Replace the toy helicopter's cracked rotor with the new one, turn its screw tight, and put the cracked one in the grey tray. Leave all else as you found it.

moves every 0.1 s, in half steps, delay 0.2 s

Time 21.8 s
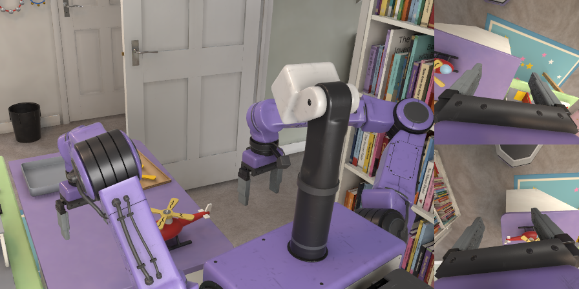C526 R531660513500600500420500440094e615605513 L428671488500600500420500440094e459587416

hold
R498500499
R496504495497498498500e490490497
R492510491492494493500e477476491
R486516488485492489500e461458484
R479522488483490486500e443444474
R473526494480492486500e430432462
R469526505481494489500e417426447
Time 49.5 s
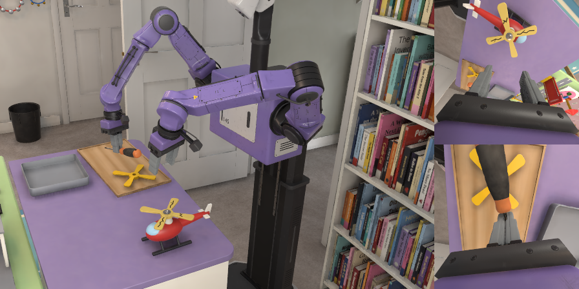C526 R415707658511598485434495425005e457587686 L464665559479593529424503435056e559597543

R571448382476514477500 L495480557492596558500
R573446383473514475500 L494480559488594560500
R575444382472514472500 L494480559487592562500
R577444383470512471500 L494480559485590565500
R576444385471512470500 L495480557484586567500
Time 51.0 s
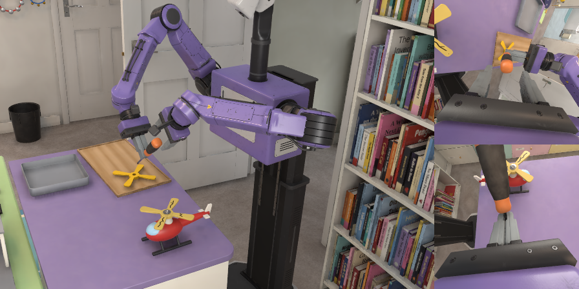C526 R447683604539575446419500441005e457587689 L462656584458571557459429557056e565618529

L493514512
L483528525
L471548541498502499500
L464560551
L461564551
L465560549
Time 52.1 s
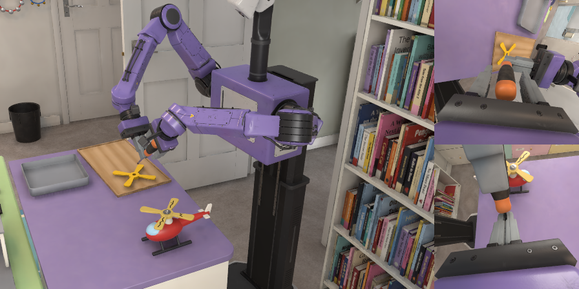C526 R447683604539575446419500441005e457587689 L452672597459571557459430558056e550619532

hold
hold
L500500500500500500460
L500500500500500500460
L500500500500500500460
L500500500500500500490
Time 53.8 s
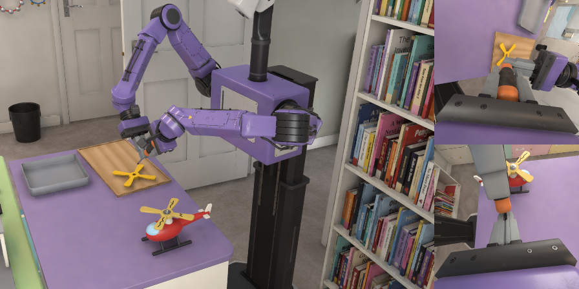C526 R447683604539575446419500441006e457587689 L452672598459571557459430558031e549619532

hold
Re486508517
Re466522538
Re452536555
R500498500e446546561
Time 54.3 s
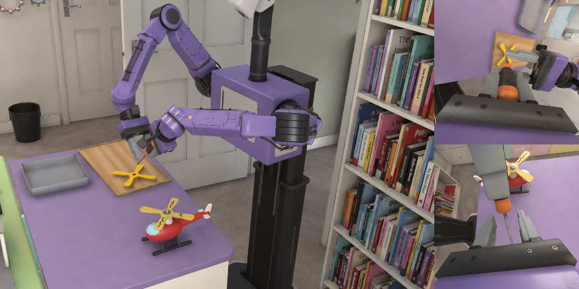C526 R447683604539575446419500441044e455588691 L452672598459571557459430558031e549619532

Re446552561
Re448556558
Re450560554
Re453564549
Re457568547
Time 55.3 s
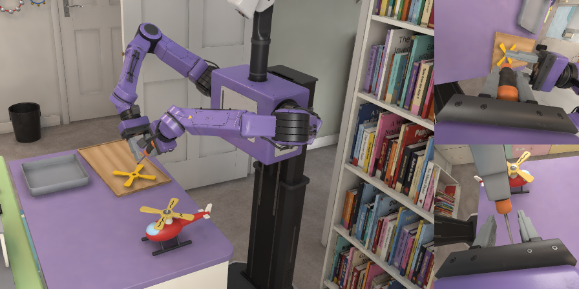C526 R447683604539575446419500441044e436613712 L452672598459571557459430558031e549619532

R488470521501498503500 L513464466496498495500
R491462527500494507500 L519446447495498493500
R512474516500480521500 L529432426490496490500
R539496500501464535500 L537428413486496485500
R571526477504448549500 L546436400480494479500e541472505
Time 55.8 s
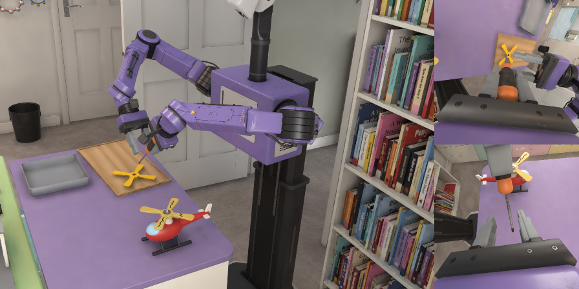C526 R446678608538576447421496438044e436617718 L455665590461575554455434560031e554616531

R593546459506436557500 L554450390474492473500
R605558447508428558500e513444362 L563464384468488468500
R607560439512424555500e522452342 L568472378464486463500
R600560431512424551500e535468328 L571476377460486461500
R593558422515426546500e546484321 L572476375458486462500
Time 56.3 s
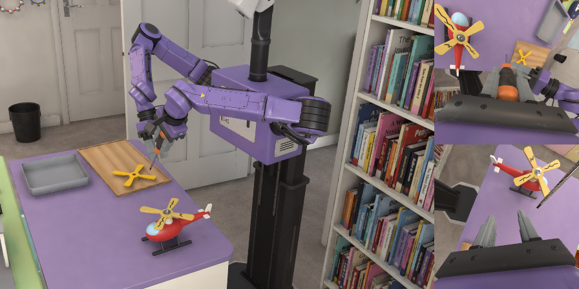C526 R463686600525591466461477411044e438606696 L466655568473589536441455567031e563610533

R588556412515426541500e556504320 L570478379458486464500
R586552404518428536500e567524324 L567478384460484465500
R582550402520428533500e575542335 L557482406466488471500
R579548407521432528500e578560349 L543486430474490478500
R567540424517442522500e567564380 L525490457482494487500
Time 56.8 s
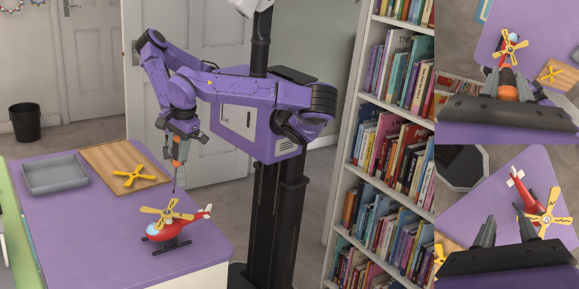C526 R481698582509599488518487403044e449607659 L479651544494599508427490568031e566603537

R552530442514456515500e555556414 L513494478
R531518462508472509500
R515508481
hold
hold
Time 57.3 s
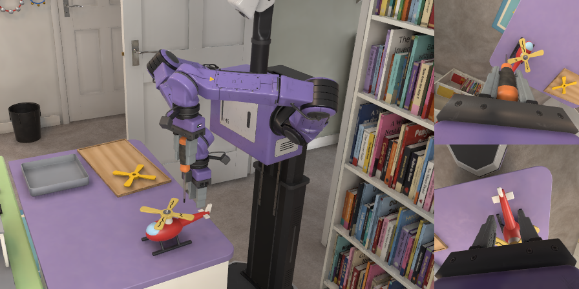C526 R491704570500600500548500412044e459617641 L483649538500600500425499566031e566601539

hold
hold
R496526507501494498500 L488508516500512500500
R494554510501490498500 L476520533500524500500
R493580512501490498500 L462532554500540500500
R495588509e493548484 L453538565500548500500
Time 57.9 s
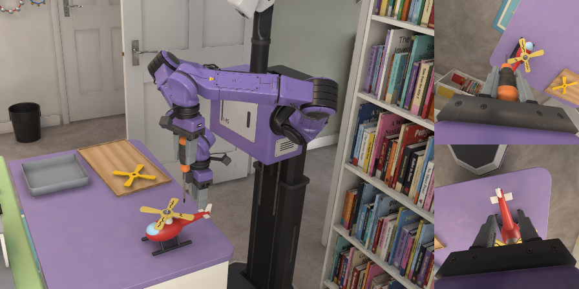C526 R491706570500600500549500413044e459619641 L482650539500600500427499568031e565601539

R497578505 L455538566500548500500
R501560503 L461532559500542500500
R500534500 L475520539500528500500
hold
R500504500
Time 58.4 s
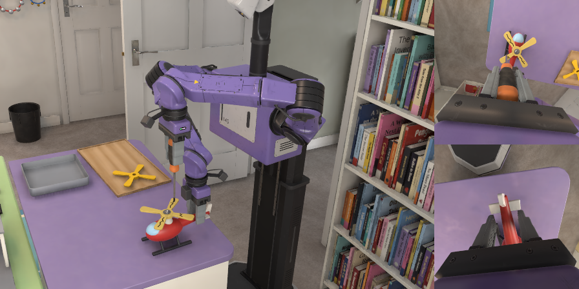C526 R490721572501600501552500415044e458627638 L473657551501600500451500587031e556603539

hold
L500500500
hold
R500500500500500500460 L498504503
R500500500500500500460 L495514509
R500500500500500500460 L489524515
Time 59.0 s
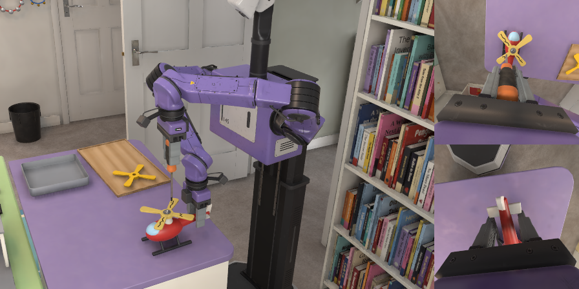C526 R490722572501600500552500415044e458627638 L472658553501600500455500589031e555603539

R499500502500500500490 L485534521
R500500500500500500490 L484538523
R500500500500500500490 L485536521
L488526516
hold
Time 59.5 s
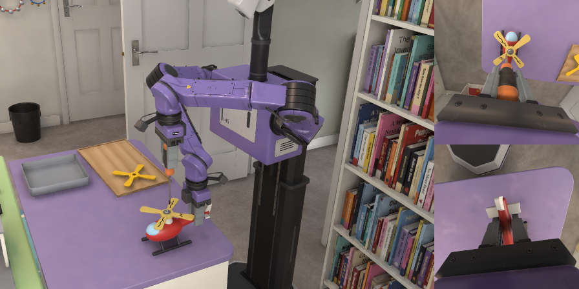C526 R490722572501600500552500415023e459627638 L470664556501600500455500589031e551604539

hold
hold
hold
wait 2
L498512503501506503500
L498524503501510503500
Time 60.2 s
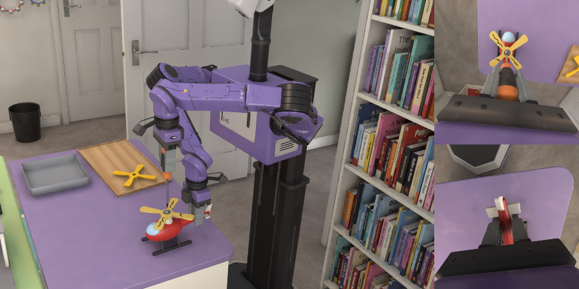C526 R490722572501600500552500415023e459627638 L469667558501600500455500589031e550605539

L498530503499510502500
L499526502500504500500
L499518502500488500500e498508496
L500508500500466500500e499498502
L500506500500426500500e502482513
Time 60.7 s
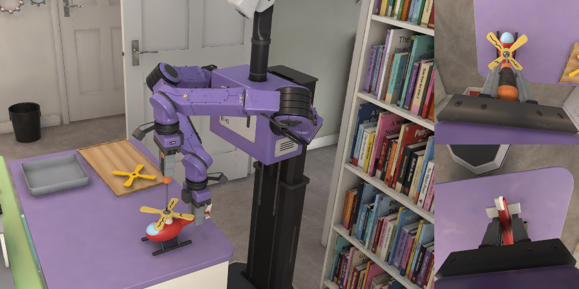C526 R490722572501600500552500415023e458627638 L468671558500600500457500591031e550607538

L500506500500388500500
L499506502500362500500
L499506502500350500500
L500506500500348500500e495450548
L500506500502346501500
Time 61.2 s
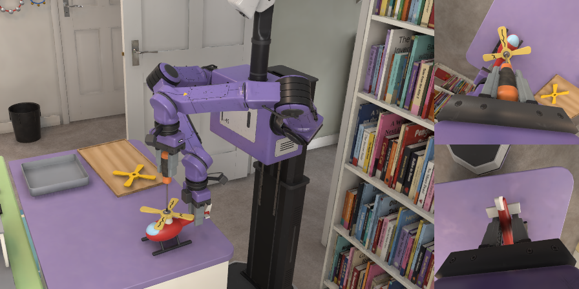C526 R490722572500600500552500415023e459627638 L468671559499600499408500538030e550599544

L500506500502346501500
L500506500501346498500
L500506500501346498500
L500506500501346498500e480460570
L501506498501346498500
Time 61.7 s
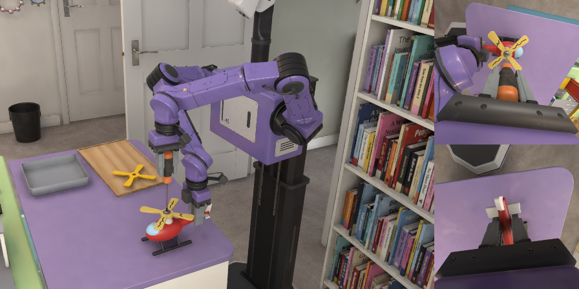C526 R490722572500600500552500415023e459627638 L468671559499600500423499436030e548589556

L501506498499348497500
L501506498499348497500
L503506499499346497500
L503506499499346497500
L503506499501346498500
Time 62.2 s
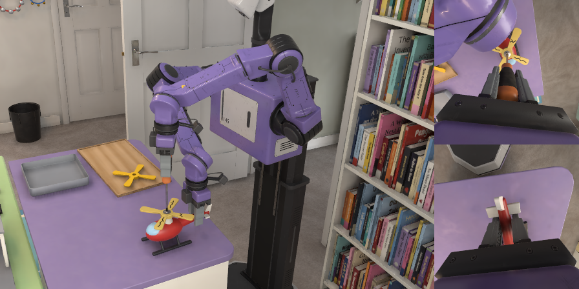C526 R490722572501600501552500415023e459627638 L468671559499600500521500402030e544582572

L503506499501346498500
L503506499501346498500e471500571
L502506501501348498500e477504551
L502506501501348498500e486504529
L502506501501348498500e492502514
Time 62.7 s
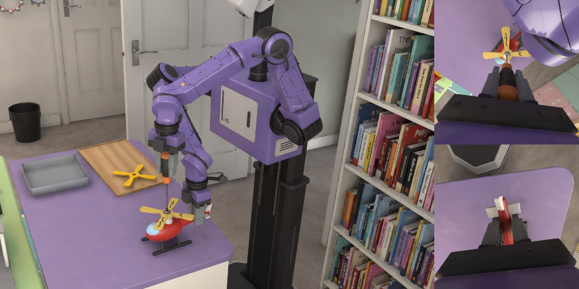C526 R490722572500600501552500415023e459627638 L468671558499600500597501474030e539581587

L502506501501346498500e495502504
L502506501501346498500e497502501
L502506501501354498500
L501506503501396498500
L501506503501442498500
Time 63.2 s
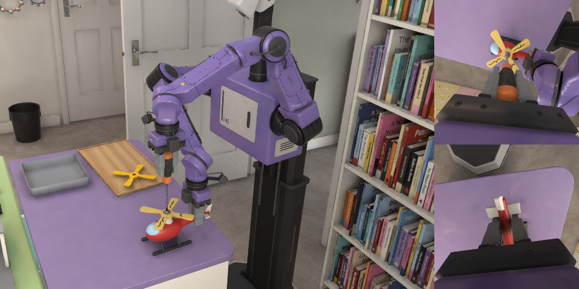C526 R490722572500600501552500415023e459627638 L468671558499600500568501573030e538581590

hold
hold
hold
hold
L499490502501550498500
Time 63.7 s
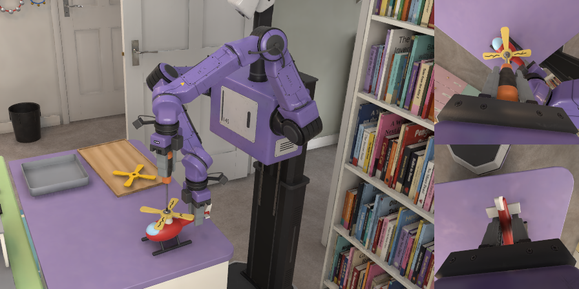C526 R490722572500600501552500415023e459627638 L468671558499600500548501588030e537581592

L499478502501600498500e527492446
L499476502501638498500
R500500500 L500482500503650499500
L502494501502654501500
L502498501502654501500
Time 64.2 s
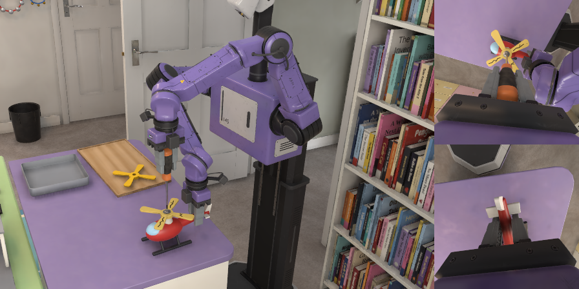C526 R490722572500600501552500415023e459627638 L468668559500600500592500540030e542581583

L502500501500656500500e526518416
L502500501500656500500
L502500501500656500500
L501502498500656500500
L501502498500656500500e518540420
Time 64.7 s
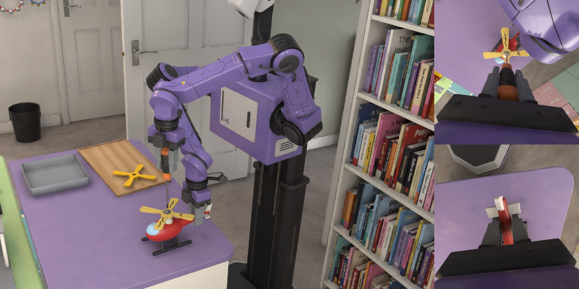C526 R490722572500600501552500415023e459627638 L469668559501600500576500435030e547584566

L501502498500656500500
L501500498500654500500
L501500498500654500500e511552433
L501500498500656500500
L501502498500656500500
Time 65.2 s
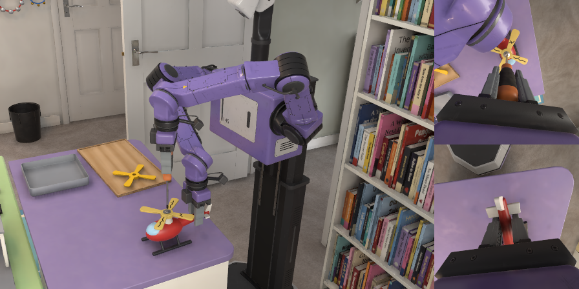C526 R490722572500600501552500415023e459627638 L469668558500600500474500403030e550593551

L499502497500656500500e503556446
L498502499500656500500
L498502499500656500500
L498502499500656500500e498558460
L498500499502656501500
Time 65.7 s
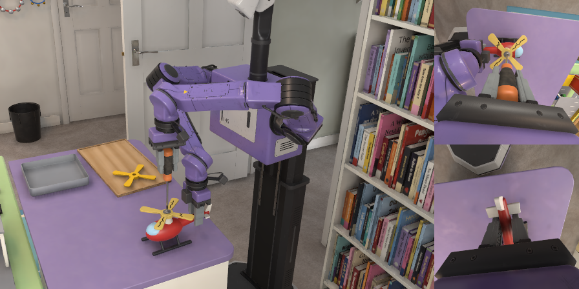C526 R490722572500600501552500415023e459627638 L469669558500600500402500482030e550604540

L497500501502656501500
L497500501502656501500e495556472
L497502501500656500500
L499502502500656500500
L499502502500656500500e490554481
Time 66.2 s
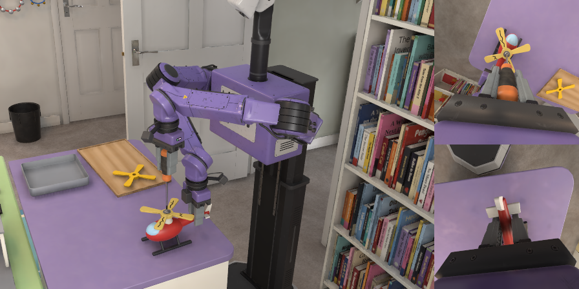C526 R490722572500600501552500415023e459627638 L468669558500600500441500581030e549616533

L499502502500656500500
L499504502500650500500
L499508502500618500500
L499514502502576501500
L500512500502526501500
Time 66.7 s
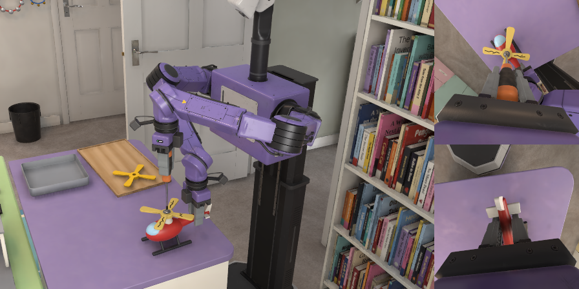C526 R490722572500600501552500415023e459627638 L468670558500600500542500591030e546626530

L500508500500482500500e501506498
L500504500500430500500
L500504500500386500500
L501504498500358500500
L501504498500346500500e511454513
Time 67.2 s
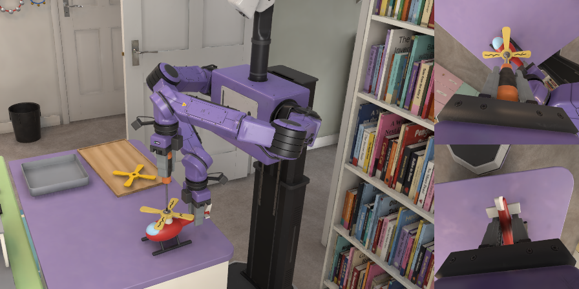C526 R490722572500600501552500415023e459627638 L468671558500600500527500596030e547625530

L503504499500344500500
L503504499501342498500
L503504499501342498500e506450522
L502504501501342498500
L502504501501342498500e503450527
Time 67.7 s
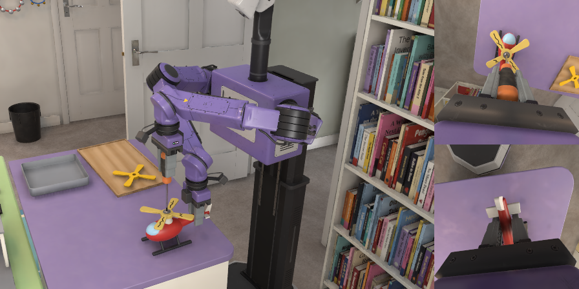C526 R490722572500600501552500415023e459627638 L468671558499600500426499567030e549615534

L502504501501342498500
L502504501501342498500e501448535
L502504501501342498500
L502504501501342498500e497448542
L501504503501342498500
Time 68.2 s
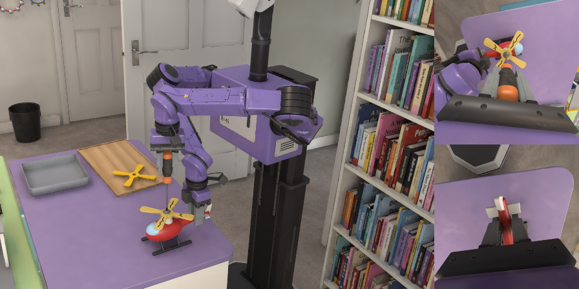C526 R490722572500600501552500415023e459627638 L469671558499600500407499463030e550604540

L501504503501342498500
L501504503501342498500e489448558
L502504501501342498500
L502504501501342498500
L500504500501342498500e482456571
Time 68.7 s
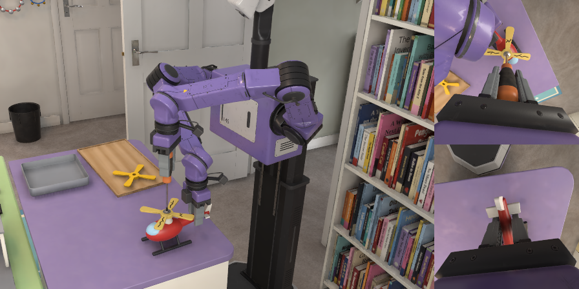C526 R490722572500600501552500415023e459627638 L469671559499600500493500400030e549593551

L499504502501342498500
L499504502502342497500
L499504502501342498500e475470578
L500504500501342498500
L500504500501342498500
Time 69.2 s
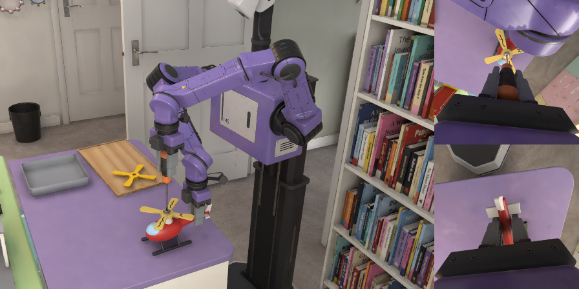C526 R490722572500600501552500415023e459627638 L468671559500600500587500450030e546584567

L498504499501342498500
L499504497499342497500e470490580
L499504497498342499500
L500504496498350499500
L500504496498392499500
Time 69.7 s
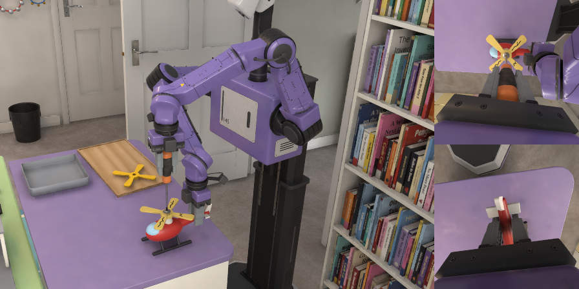C526 R490722572500600501552500415023e459627638 L468671559500600502583499556030e541581583

hold
L501504498
hold
hold
L501504498498498499500
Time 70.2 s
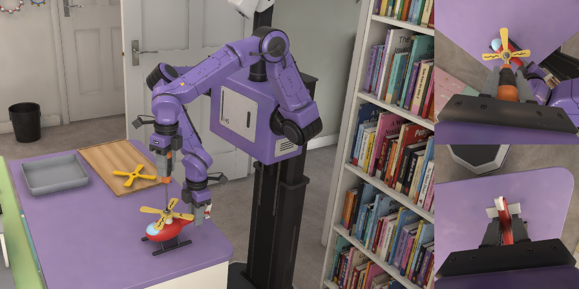C526 R490722572500600501552500415023e459627638 L468671558499600502548499587030e538581589

hold
L502496501498526499500
L500482504498574499500
L501476505498618499500e530494448
L504480505500644500500e534498430
L505490503500652500500e533504420
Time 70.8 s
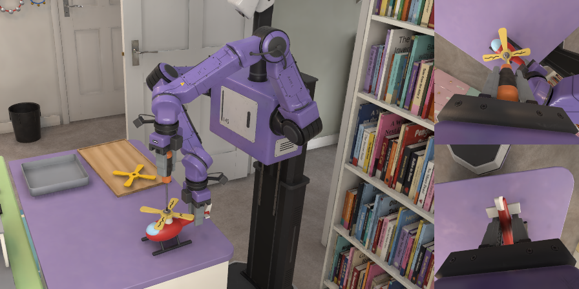C526 R490722572500600501552500415023e459627638 L468669559500600501567500574030e540581586

L504498500500654500500e529510418
L503500499500656500500
L504500498500656500500
L504500498500656500500e525530417
L504500498500656500500
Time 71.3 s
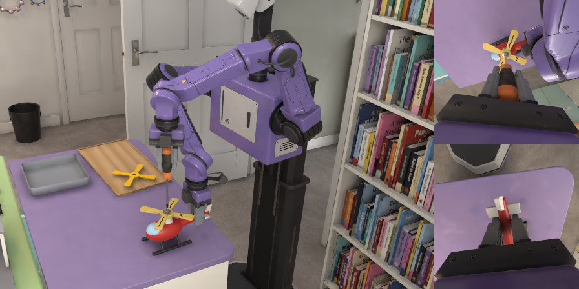C526 R490722572500600501552500415023e459627638 L469668559501600500597499475030e546583569

L502502497500656500500
L501500494500656500500e516546421
L499500495500656500500
L499500495500654500500
L499502495500654500500e506556439
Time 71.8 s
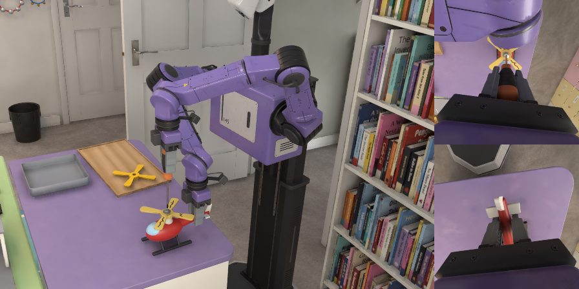C526 R490722572500600501552500415023e459627638 L470668558501600500518500402030e550591553

L498502496500656500500
L495502497500656500500
L495500497500656500500e498558452
L494502499500656500500
L496502500500656500500
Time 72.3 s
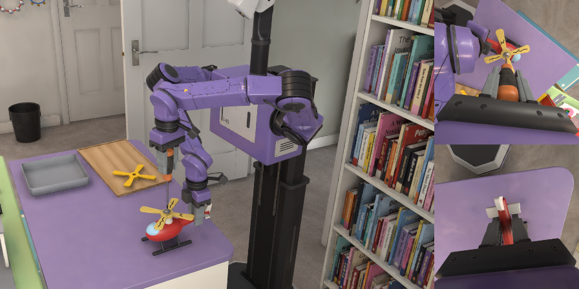C526 R490722572500600501552500415023e459627638 L469668557500600499420500441030e550602542

L495502501500656500500e492556465
L495502504500656500500
L495502504500656500500
L498502503502656501500e491554476
L500500504502656501500
